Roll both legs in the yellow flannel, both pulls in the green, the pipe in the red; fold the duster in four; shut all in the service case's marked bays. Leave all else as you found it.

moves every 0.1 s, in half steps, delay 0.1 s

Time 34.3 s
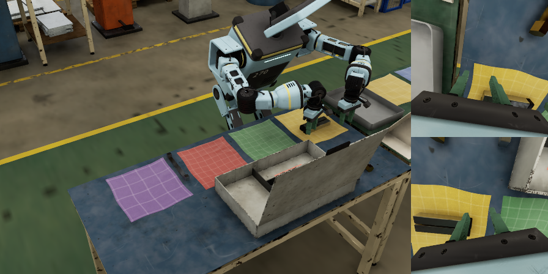C537 R623803654501600497433498426045e546758655 L670805676500600500415500448047e696753748

R503510484504522502500 L493514495
R504510486504518500500 L495516496
R504514491503516499500 L495518498
R505514493502514501500 L495516498
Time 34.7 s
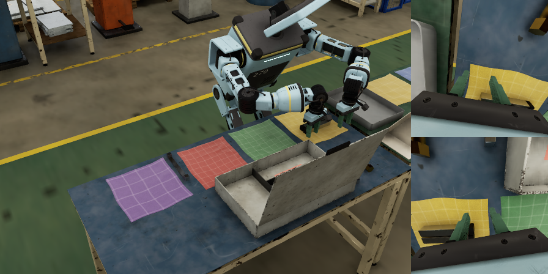C537 R624805651500600500422500438045e547759655 L669809675500600500415500448047e695755747

R504516495502510501500 L495516498
R504518495500508500500 L495514498
R503520497498508499500 L496512498
R505522498498508499500 L498508499
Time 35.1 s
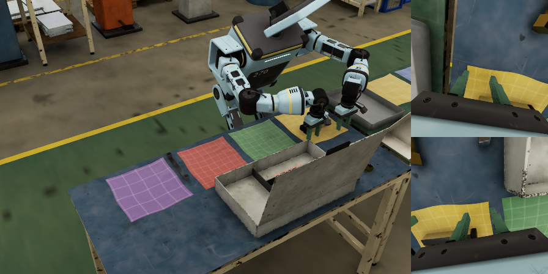C537 R625809650500600500417500444045e548761656 L668812675500600500415500448047e695756746

R505520498500506500500 L498504499
R503516497500504500500
R501510498500504500500 L500502500
hold
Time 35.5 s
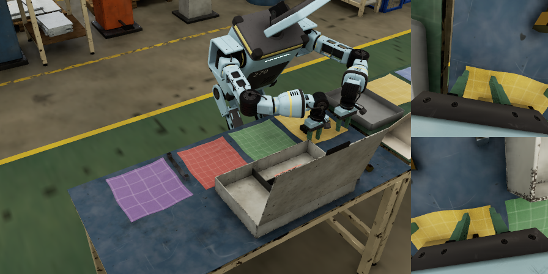C537 R626812649500600500415500447045e549762656 L667813675500600500415500448047e694757746

hold
R500500500
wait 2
R502502501 L501502498
R503506503 L501504498
R505508504 L498506499
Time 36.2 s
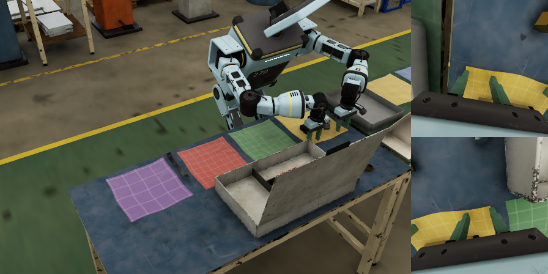C537 R626813649500600500414500448045e549763656 L668813675500600500415500448047e694757746

R505508504 L498508499
R503506503 L498508499
R502506501 L500506500
R500506500 L500504500
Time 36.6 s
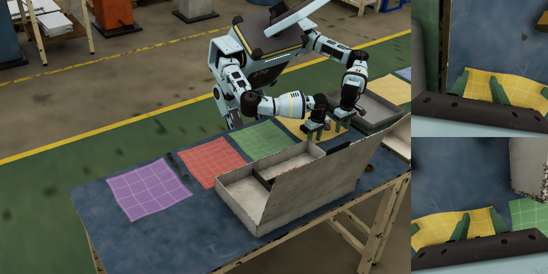C537 R626815650500600500414500448045e550764657 L667815674500600500415500448047e694758746

R500506500 L500504500
L500504500
L500504500500500500497
R500504500 L500504500500500500496
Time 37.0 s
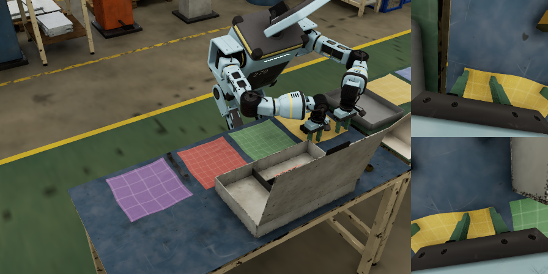C537 R626815650500600500414500448045e550764657 L667815674500600500415500448047e694758746

hold
L502502501502500501503
hold
hold
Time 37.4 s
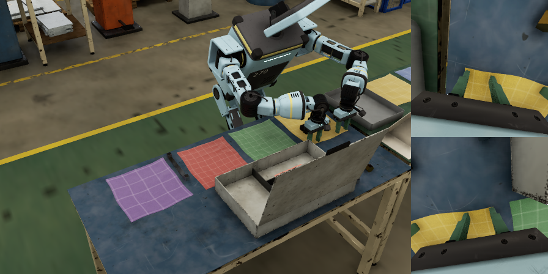C537 R626815650500600500414500448045e550764657 L667815674500600500414500448046e694758746

hold
R502502501500500500495 L498504499501500498493
R504502502500500500490 L496504498501500498490
R504504502 L496504498500500500500
R504502502500500500495 L498504499500500500493
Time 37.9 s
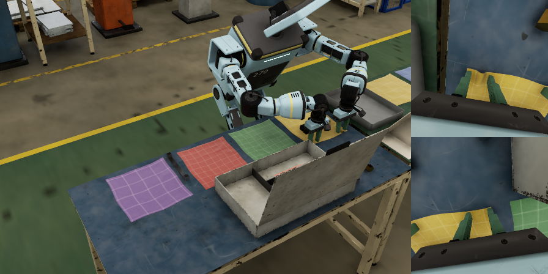C537 R627815650500600500414500448035e550764657 L667815674500600500414500448036e694758745

R504502502 L498502499
R504504502500500500494 L496502498500500500495
R504502502
R504502502500500500495 L497504497500500500495
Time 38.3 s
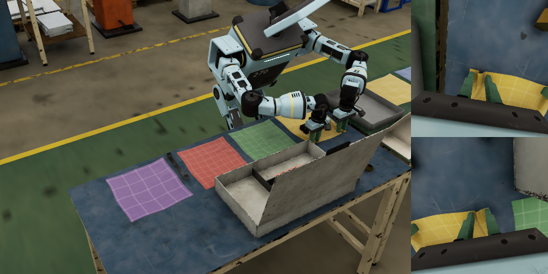C537 R628815651500600500415500448024e551764657 L666815674500600500415500448025e693758745

L497504497
R504504502500500500495 L496502498500500500495
L496502498
R504502502500500500496 L497504497500500500495
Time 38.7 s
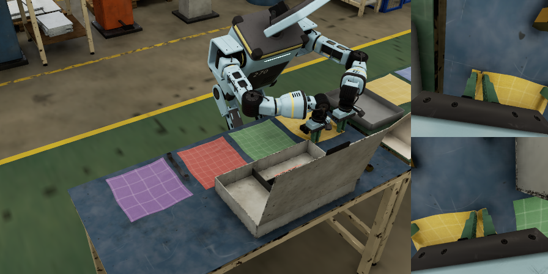C537 R628815651500600500415500448014e552764657 L666815674500600500415500448015e693758745

R504502502 L497504497
R504502502502500501496 L496502498502500501497
R505502502 L496502498
R504502502500500500495 L497504497
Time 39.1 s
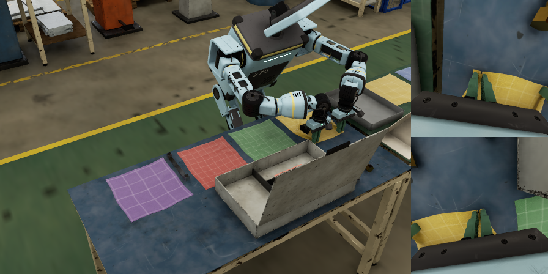C537 R629815652500600500415500448004e553764658 L665815673500600500415500448009e692758744

R504502502
R504504502 L496502498
hold
hold
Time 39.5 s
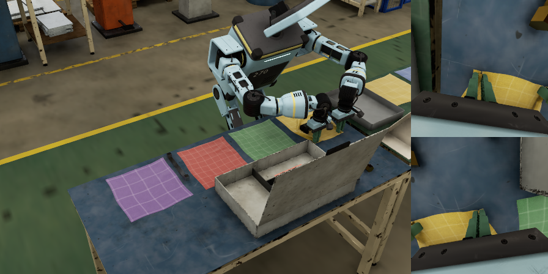C537 R630815652500600500415500448003e553764658 L664815673500600500415500448009e692758744

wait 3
R500498500499500497500 L500500500498500499500
R500494500497500497500 L499494502496500498500
R499488502493500495500 L497486501493500495500
R498480504491500496500e490484493 L498480504492500494500
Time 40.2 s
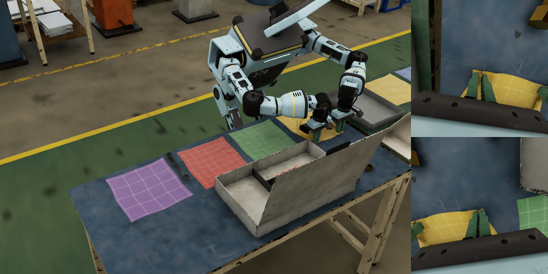C537 R630815652501600498415500448003e552764657 L664815673501600499415500448009e693758744

R497478503491500496500 L498478505489500495500
R498478504490500493500 L496478505489500495500e512484512
R498478505490500493500 L495480507490500493500e512482512
R494478508488500492500 L493480510488500492500
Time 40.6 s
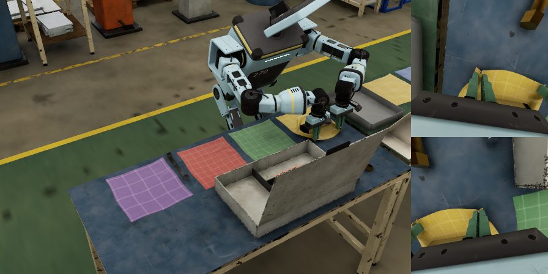C537 R629811653505600492415500448003e550761656 L663810674505600492415500448009e695755747

R492480512486502492500 L494478513486500492500
R492478512484502491500 L494478513484500491500
R492480514486500492500 L492482512484502491500
R492484514486500492500 L492484514486500492500
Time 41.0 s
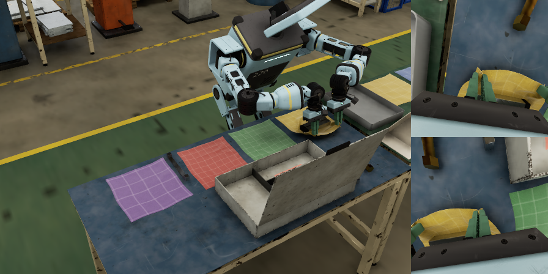C537 R628805656512597480414500448003e545759654 L662805677512597480415500448009e699752751

R492488514486500492500 L492488514486500492500
R491490516487500490500 L492490514488500492500
R491490516489500491500 L491492516488500492500
R491492516488500492500 L489492515488500492500
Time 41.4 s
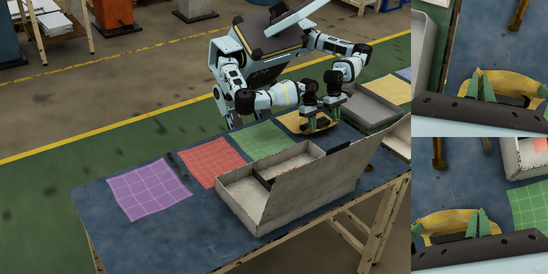C537 R626803659519594470414501448003e542759654 L660803680518594470415500448009e700752753

R492492514487500494500 L491492516487500494500
R492494514488500492500e490494498 L492492514487500494500
R491494516488500492500e492496499 L492496514488500492500
R491496516488500492500e495496498 L491498516489500491500
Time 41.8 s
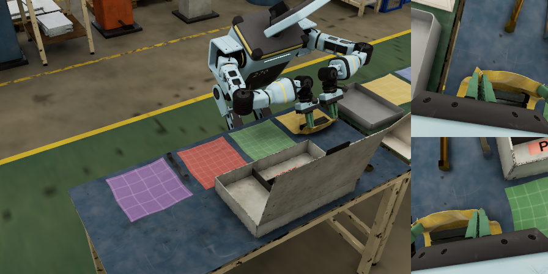C537 R624801662523590462414500448003e540759653 L658801682522590462415499448009e701751755

R491500516488500492500e496502498 L493500516488500492500e502498505
R491502516486500492500e497504501 L491500516486500492500
R491504516486500492500 L491502516486500492500
R489506515486500492500 L491506516486500492500
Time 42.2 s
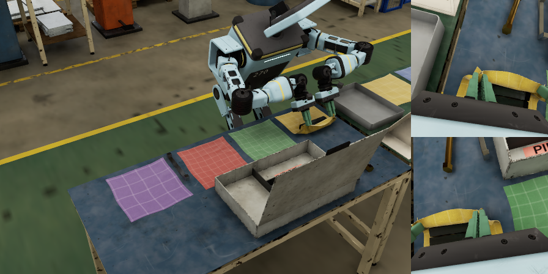C537 R622801665529584454415500448003e539759653 L656801686528584454415500448009e702751756

R490506513488500492500 L492508514486500492500
R492506512489500495500 L492508512488500492500
R495508511489500495500 L493508510489500495500
R496510509492500494500 L494510508491500496500
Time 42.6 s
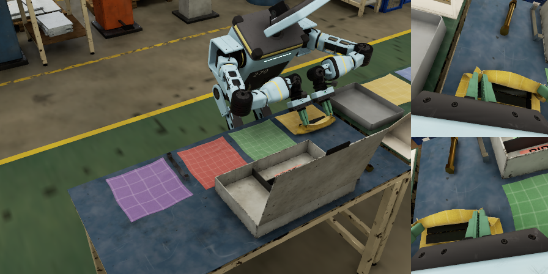C537 R620802668533577445415500448003e539761654 L654802689534576445415500448009e702754756

R496510509492500494500 L496510509493500495500
R495510507493500495500 L495510507493500495500
R496508505495500498500 L496508505495500498500
R498506504496500498500 L498506504496500498500
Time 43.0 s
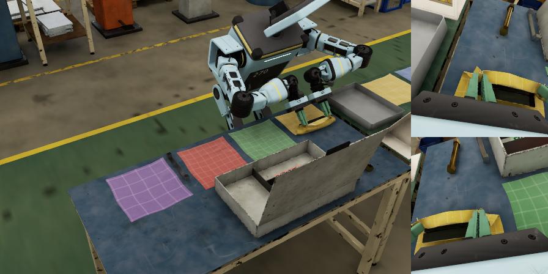C537 R619804670536572441415500448003e539763654 L653804691536572441415500448009e702756756

hold
hold
L500500500
hold
R500500500500500500510
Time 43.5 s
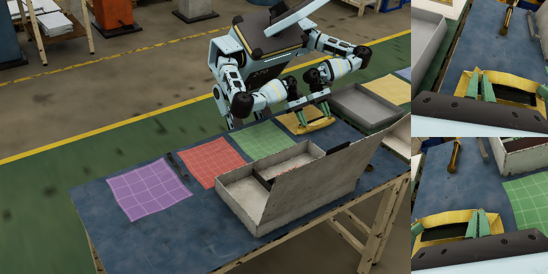C537 R619805670537571440415500448003e540764654 L653805691537571440415500448009e702757756

R498500499500500500505
R498500499500500500505 L502500501500500500508
R496500498
R496500498500500500517 L504500502500500500512
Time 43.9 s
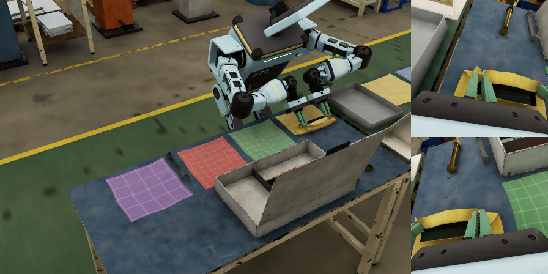C537 R619805670537571440415500448011e539764654 L653805691537571440415500448017e702757756

R496500498 L504500502
R497500497500500500506 L503500503500500500506
R497502497 L503500503
R496500498 L503500503
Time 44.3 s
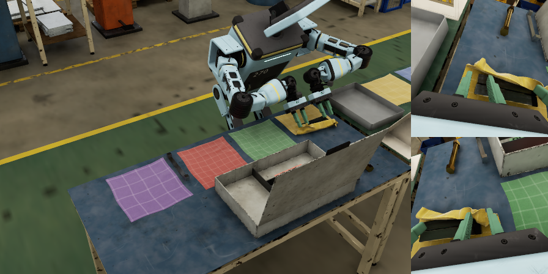C537 R618805670537571440415500448034e538764654 L654805692537571440415500448035e702757757

R494494504 L499494506
R491486509 L496488509
R489480515e505486498 L494480515
R488476517498502499503 L491476520e503484499
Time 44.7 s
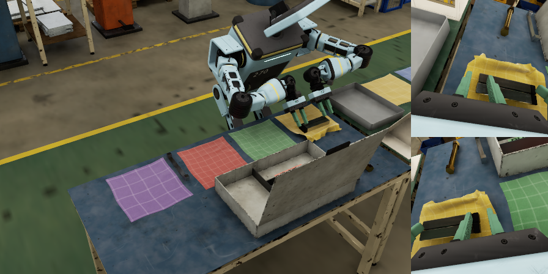C537 R617804671537571440415500448034e538763654 L654804693537571440415500448035e703757758

R489480515 L492478518e501482498
R492484512500500500500 L494484513
L496494505
hold
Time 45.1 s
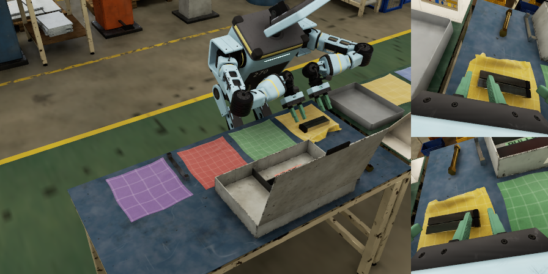C537 R614799674537571439415500448037e539761653 L652799697537571440415500448035e703754757

L500500500
R498500499
hold
hold
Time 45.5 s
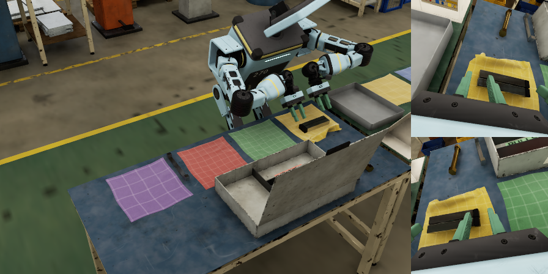C537 R614799674537571439415500448037e539761653 L652799697537571440415500448035e703754757

hold
R498500504504500502500 L498500504502500501503
R494498508507500503500 L496498509505500502500
R488498517510500507500 L492498518512500508500
R486498522516500509500e503484499 L490496526516500509500
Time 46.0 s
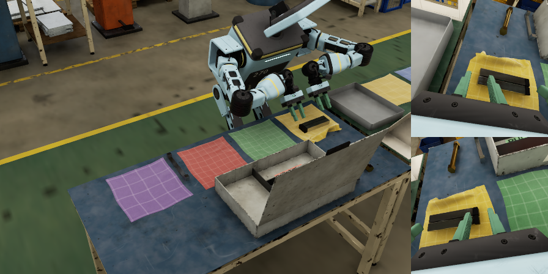C537 R613799675535574442414500448037e539761653 L651799698536573442415500448038e703753757

R483496529518500513500e504464495 L488496532519500511500
R480494530522500514503e502458496 L486496536523500512500
R476496533524500515500e497474497 L484498537524500515500
R477498531524500515500e496490498 L485498535524500515503
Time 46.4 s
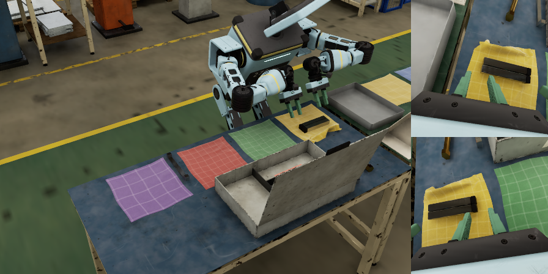C537 R609798682528584454415500448040e539755653 L648798705528584454415500448038e704752758

R480500530523500512500e496484498 L487498534523500512500
R483500528521500512500e496474498 L487500529521500512500
R485502524518500513500e500484500 L488502527519500511500
R486504522517500512500e500498500 L489504526517500510500
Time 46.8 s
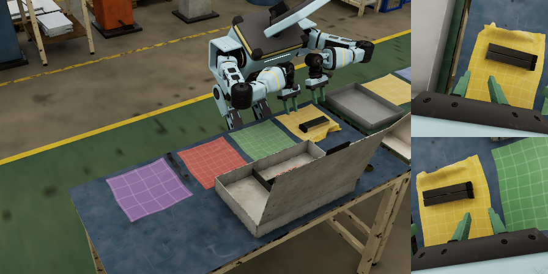C537 R604798689518594470415500448040e538750652 L645798713518594470414500448041e704751760

R485506524517500510500 L489508526517500510500
R485506524519500511500 L489508526518500513500
R487508525519500511500 L489508524518500513500
R488510523518500513503 L489508524519500511500
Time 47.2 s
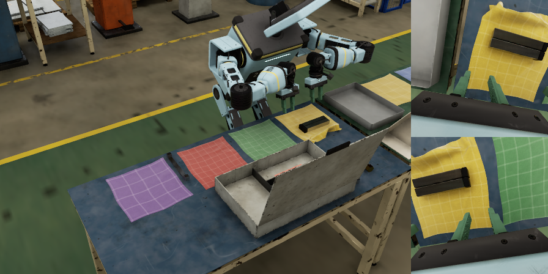C537 R601799694510598484414500448040e538752652 L642799719510598483414500448041e705752761

R487510520517500512500 L489508524517500510500
R487508518516500509500 L490510522516500509500
R489508519514500508500 L492508518514500508500
R491506516512500508500 L494506515512500508500e499500502
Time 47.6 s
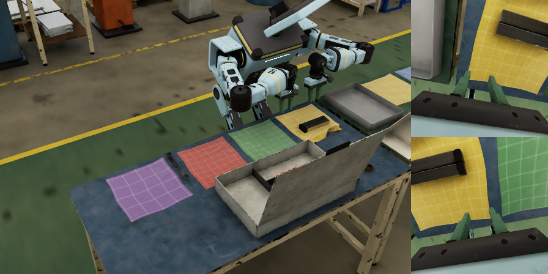C537 R599801698503600495414500448043e538755652 L640801723503600495414500448041e705754762

R494504508509500504500 L495506511509500504500
R496504505505500502500 L497504507505500502500
hold
hold
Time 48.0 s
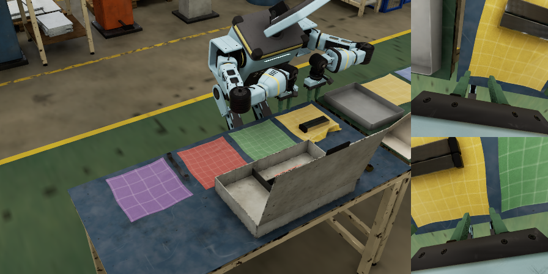C537 R598802700500600500415500448043e537756652 L639802725500600500414500448041e705754762

hold
R506500492 L504500491
R510500483 L509500480500500500503
R517498466 L517498466
R523498453 L524498451
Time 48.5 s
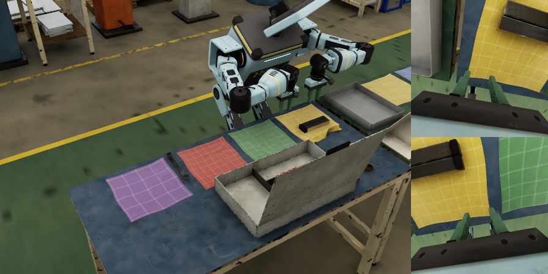C537 R599802698500600500415500448043e537756652 L640802723500600500414500448044e705754762

R530498441 L529498439
R535498435 L534498432
R539496427e504488500 L537498427
R540496426e511486500 L537498427
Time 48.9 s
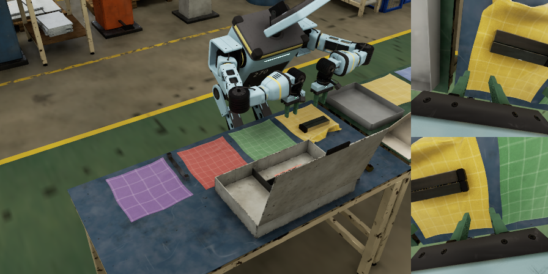C537 R605802686500600500415500448043e536756652 L646802711500600500414500448044e704754760

R539498427 L536498428e486490476
R538500434 L535496430e485490476
R534498443 L529498439e485492476
R530500448 L525500450
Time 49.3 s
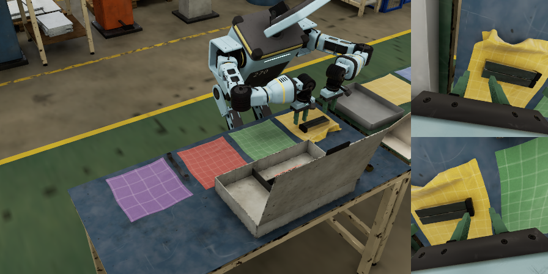C537 R614801670500600501415500448043e539753652 L655801695500600500414500448044e701753755

R525502454 L520502459
R523504462 L516504463
R523510464 L515510467
R523514464 L515512467
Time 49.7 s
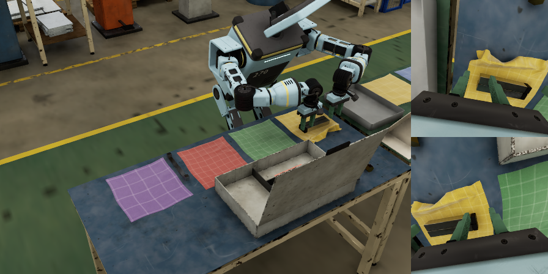C537 R620802659500600500415500448043e544754654 L660802684500600500414500448044e698753749

R520514465 L513514471
R518516469 L512516473
R517516472 L511516476
R515514476 L509514480
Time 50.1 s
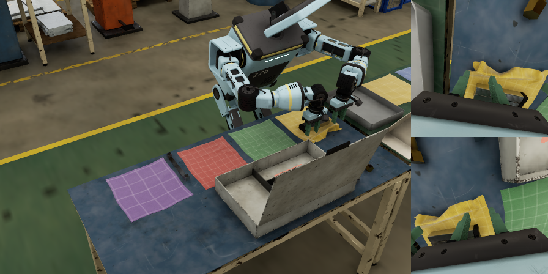C537 R624805653500600501415500448043e547755654 L662804678500600500414500448044e695754747

R511508485 L506510485
R506506492 L504506491
R502504495
hold
